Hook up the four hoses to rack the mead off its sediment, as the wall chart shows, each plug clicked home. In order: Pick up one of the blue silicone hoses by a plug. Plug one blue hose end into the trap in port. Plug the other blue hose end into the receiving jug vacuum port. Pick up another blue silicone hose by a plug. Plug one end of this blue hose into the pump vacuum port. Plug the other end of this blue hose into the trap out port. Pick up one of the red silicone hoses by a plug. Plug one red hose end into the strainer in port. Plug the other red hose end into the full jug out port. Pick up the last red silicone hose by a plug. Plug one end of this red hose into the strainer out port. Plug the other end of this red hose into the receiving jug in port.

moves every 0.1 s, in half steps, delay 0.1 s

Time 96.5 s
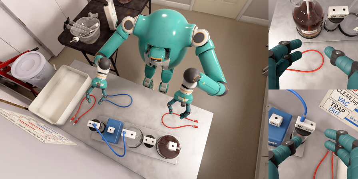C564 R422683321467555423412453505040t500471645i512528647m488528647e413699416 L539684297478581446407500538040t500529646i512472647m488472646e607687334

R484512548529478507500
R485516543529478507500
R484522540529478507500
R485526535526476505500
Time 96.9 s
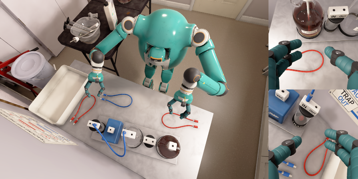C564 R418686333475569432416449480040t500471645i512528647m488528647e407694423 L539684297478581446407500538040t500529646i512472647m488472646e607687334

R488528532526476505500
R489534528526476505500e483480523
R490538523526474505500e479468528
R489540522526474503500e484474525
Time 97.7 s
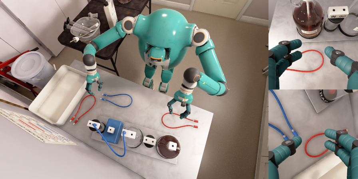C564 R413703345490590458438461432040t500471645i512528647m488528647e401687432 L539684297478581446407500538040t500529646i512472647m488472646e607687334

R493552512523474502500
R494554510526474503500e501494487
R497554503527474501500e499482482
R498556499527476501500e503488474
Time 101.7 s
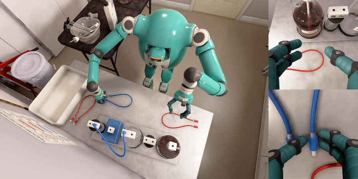C564 R413748347502600500473500404018t500482646i512516647m488516647e408695422 L539683298478581446407500538040t500529646i512472647m488472646e607686334

Rt500506499i500495500m500495500
Rt500502499i500495500m500499500
Ri500495500
Rt500509497i500495498m500494498
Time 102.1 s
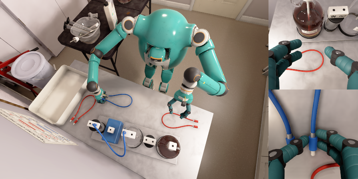C564 R413748347502600500473500404011t500484646i512512647m488513647e408695421 L539683298478581446407500538040t500529646i512472647m488472646e607686334

Rt500517493i500489495m500488495
Rt500524489i500485492m500483493
hold
R500506500
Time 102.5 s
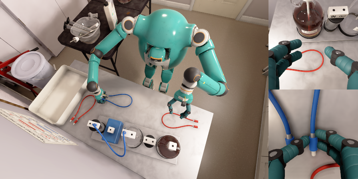C564 R413748347501600500473500404008t500486645i512511647m488513646e408695421 L539683298478581446407500538040t500529646i512472647m488472646e607686334

hold
hold
R506480500498500499500
R514456498493502498500
R519434495485506498500
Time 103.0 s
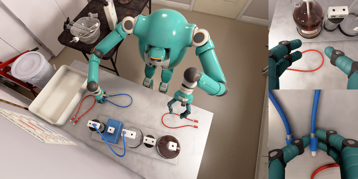C564 R413746347502600499473500404008t500487645i512511646m488513647e407695422 L539683297478581446407500538040t500529646i512472647m488472646e607687334

R526426495476508496500
R531418494471510493500 L500500500
R533412493469512492500
R535410491467514494500
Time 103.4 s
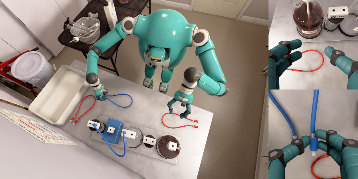C564 R419730345504598482467485407008t500487645i512511646m488513647e404692427 L539683297478581446407500538040t500529646i512472647m488472646e607686334

R535412491465514495500
R533414491467512492500
R533412491467512492500
R535410491466512490500
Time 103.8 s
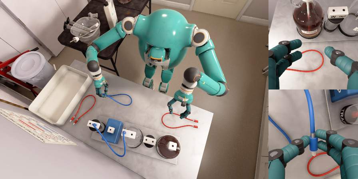C564 R427710343506590457457464417008t500487645i512511646m488513647e402690432 L539683297478581446407500538040t500529646i512472647m488472646e607686334

R535408491466512490500
R533406493468512490500
R533404493468512488500
R533404493468510488500
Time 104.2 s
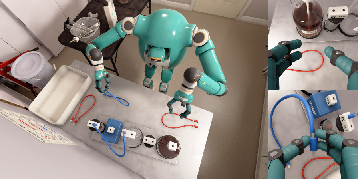C564 R435686340507574433445447435008t500487645i512511646m488513647e401688431 L539683297478581446407500538040t500529646i512472647m488472646e607686334

R534404495470508487500
R536404495473506484500
R540406495475506484500
R547408496477504483500
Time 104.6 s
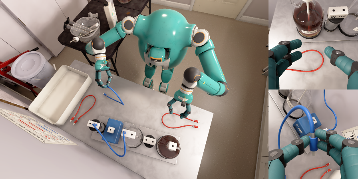C564 R443664339509557418436440452008t500487645i512511646m488513647e402684424 L539683297478581446407500538040t500529646i512472647m488472646e607686334

R550410495479502483500
R553412496482502480500
R557414497486502479500
R560414499490500478500
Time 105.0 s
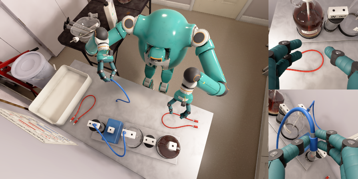C564 R453646338513544411428443461008t500487645i512511646m488513647e405678415 L539683297478581446407500538040t500529646i512472647m488472646e607686334

R558414499491500475500
R556414500495500472500
R554412502499500471500
R554410502502500470500
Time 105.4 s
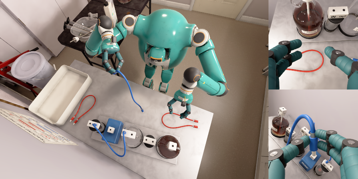C564 R466627337520535409418455465008t500487645i512511646m488513647e411666402 L539683297478581446407500538040t500529646i512472647m488472646e607686334

R552412501508500467500
R548418502512500468500
R540424504513502470500e529422486
R532438504513502472500e522432496
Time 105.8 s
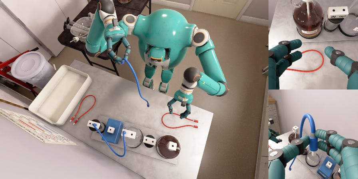C564 R478607338528535410409478464008t500487645i512511646m488513647e421650392 L539683297478581446407500538040t500529646i512472647m488472646e607686334

R523450502512502476500
R522458498508500483500
R524466498503500489500
R515480500
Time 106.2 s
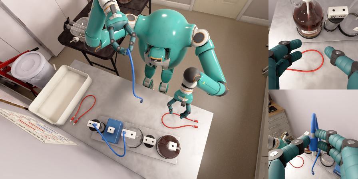C564 R485594338533538413407499464008t500487645i512511646m488513647e428636390 L539683297478581446407500538040t500529646i512472647m488472646e607686333

hold
hold
hold
hold
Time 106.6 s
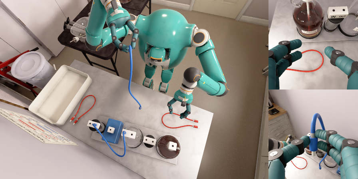C564 R486593338533537413407500464008t500487645i512511646m488513647e429635390 L539683297478581446407500538040t500529646i512472647m488472646e607686333

hold
hold
hold
hold
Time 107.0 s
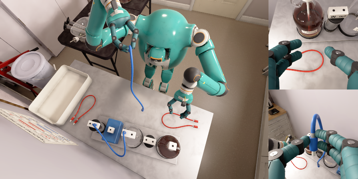C564 R486593338533537413407500464008t500487645i512511646m488513647e429636390 L539683297478581446407500538040t500529646i512472647m488472646e607686333

hold
hold
hold
hold
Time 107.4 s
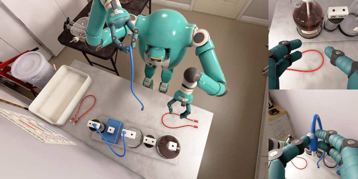C564 R486593338533537413407500464008t500487645i512511646m488513647e428636390 L539683297478581446407500538040t500529646i512472647m488472646e607686333

hold
hold
hold
hold
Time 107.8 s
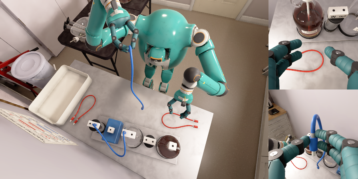C564 R486593338533537413407500464008t500487645i512511646m488513647e428636390 L539683297478581446407500538040t500529646i512472647m488472646e607686333

hold
hold
hold
hold
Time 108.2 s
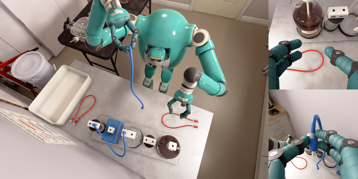C564 R486593338533537413407500464008t500487645i512511646m488513647e428636390 L539683297478581446407500538040t500529646i512472647m488472646e607686333

hold
hold
hold
hold
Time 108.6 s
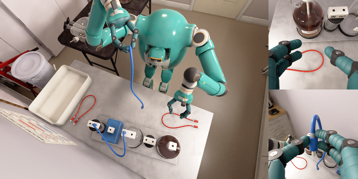C564 R486593338533537413407500464008t500487645i512511646m488513647e428636390 L539683297478581446407500538040t500529646i512472647m488472646e607686333

hold
hold
hold
hold
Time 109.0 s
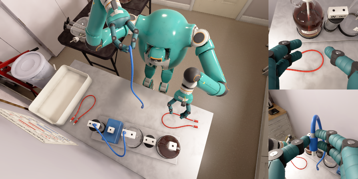C564 R486593338533537413407500464008t500487645i512511646m488513647e428636390 L539683297478581446407500538040t500529646i512472647m488472646e607686333

hold
hold
hold
hold
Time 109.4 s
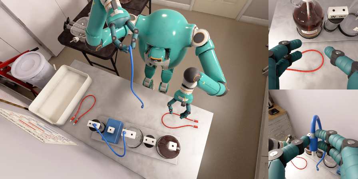C564 R486593338533537413407500464008t500487645i512511646m488513647e428636390 L539683297478581446407500538040t500529646i512472647m488472646e607686333

hold
hold
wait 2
L494508508495506505500t500502500i500499500m500499500e524496506
L488516516490512509500t500503500i500497500m500497500e545498513
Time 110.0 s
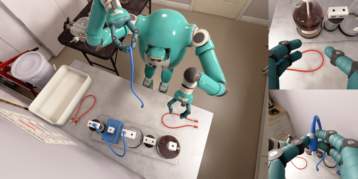C564 R486593338533537413407500464008t500487645i512511646m488513647e428636390 L538683298477581446408500538040t500529646i512472647m488472646e609686334

R502500499 L489520520485516512500e551508521
L486520518482518517500i500498500e551524530
L488522518482520519500
L490520515480522520500
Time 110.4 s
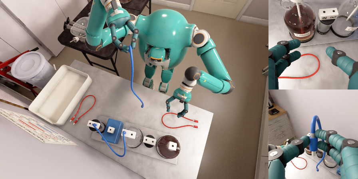C564 R486593338533537413407500464008t500487645i512511646m488513647e429636390 L535687302462571440413495550045t500531646i512470647m488470646e620691340

L489518513479524522500
L487518514479524522500
L485518514481522522500
L483520513481522524500
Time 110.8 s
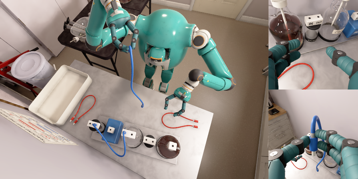C564 R486593338533537413407500464008t500487645i512511646m488513647e429636390 L533691304444555439423491563045t500532646i512470647m488469646e628700349

L479522516481524524500
L474524519479524522500
L469526523479524522500
L466530528481524522500
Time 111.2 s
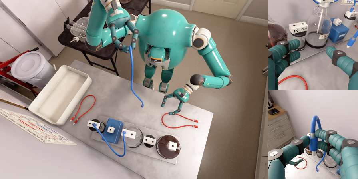C564 R486593338533537413407500464008t500487645i512511646m488513647e429636390 L528695308425535443437490577045t500532646i512470647m488469646e633711362

L465530530483524521500
L461530531483526521500
L459530532483528521500e517490508
L463530531483526521500e518474489
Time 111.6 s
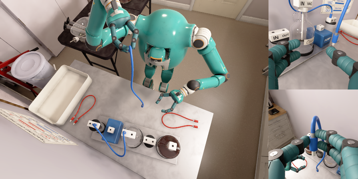C564 R486593338533537413407500464008t500487645i512511646m488513647e429636390 L520701315412515455453493588045t500532646i512470647m488469646e635718371

L467526525484520519500
L472524518486516516500
L473514509488512516500
L477510500491508513500
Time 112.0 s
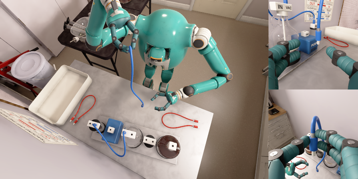C564 R486593338533537413407500464008t500487645i512511646m488513647e429636390 L512707320405497468468499595045t500532646i512470647m488469646e637713368

L487504497
L496500499
hold
hold
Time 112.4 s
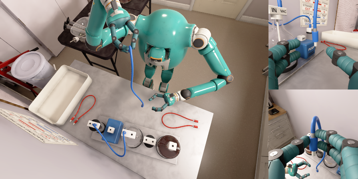C564 R486593338533537413407500464008t500487645i512511646m488513647e429636390 L509708320405490472472501596045t500532646i512470647m488469646e635711364

hold
L485494498502500506500t500495500i500504500m500504500
L472488495505500509500i500505500m500505500
L464484495509500512500t500494500i500505500
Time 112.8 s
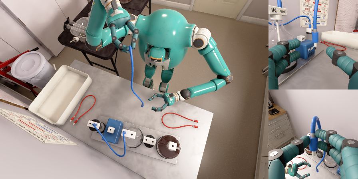C564 R486593338533537413407500464008t500487645i512511646m488513647e429636390 L508707320405489472472500596044t500531646i512470647m488470646e634712364

L461484494509498512500t500494500i500505500m500505500
L463486491506498507500i500505500m500504500
L466490490m500504500
L473494493t500496499i500503499m500502500
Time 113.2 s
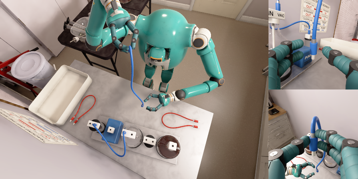C564 R486593338533537413407500464008t500487645i512511646m488513647e429636390 L499704319406483470471492596031t500524646i512476647m488476646e624720364

L480496495t500489497i500508498m500507499
L491496496501500502500t500499500i500501500m500501500
L498500499t500502501
L500502500500500500500
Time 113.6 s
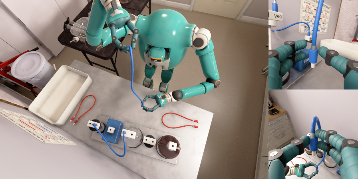C564 R486593338533537413407500464008t500487645i512511646m488513647e429636390 L495703318406483470471492596018t500516644i512482646m488480646e619722362

Lt500497501i500503501m500503501
Lt500495500i500505500
Lt500494500m500504500
Lt500494500i500506500m500506500
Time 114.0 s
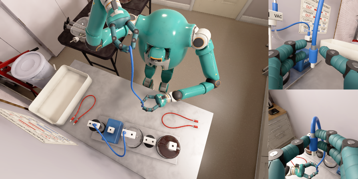C564 R486593338533537413407500464008t500487645i512511646m488513647e429636390 L495703318406483470471492596020t500518646i512482647m488481647e619722362

Lt500494500i500505500m500506500
Lt500494500i500505500
Lt500498499i500501499m500502499
Lt500489496i500508497m500509497
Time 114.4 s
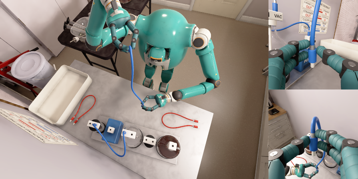C564 R486593338533537413407500464008t500487645i512511646m488513647e429636390 L495703318406483470471492596011t500514647i512486647m488485648e619722362

Lt500481491i500515494m500515494
Lt500476488i500519492m500519492
hold
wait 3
R486518493498502501500 L506478490499496498500
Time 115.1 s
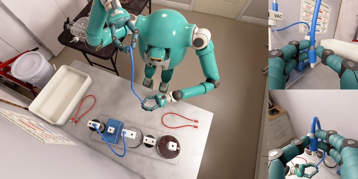C564 R486593338533537413407500464008t500487645i512511646m488513647e429636390 L495703318406483470471492596008t500512646i512487647m488485647e619722362

R469536485496504499500 L511454478499494498500
R456550481493504498500 L511438470499490496500
R451558478491506498500 L513426463500484494500
R445568473489508499500 L518418458500480494500e450520499
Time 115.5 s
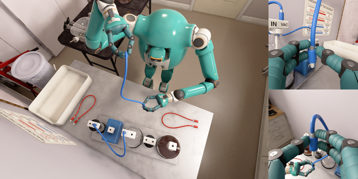C564 R479602335531533411406500467008t500487645i512511646m488513647e422648392 L497692312408485465466493594008t500512646i512487647m488485647e614725364

R441574472487510497500 L519410456500478492500
R438576471485510498500 L519408454499474490500
R436576471483510498500 L515408455499470490500
R436578471483512498500 L496418455501468489500
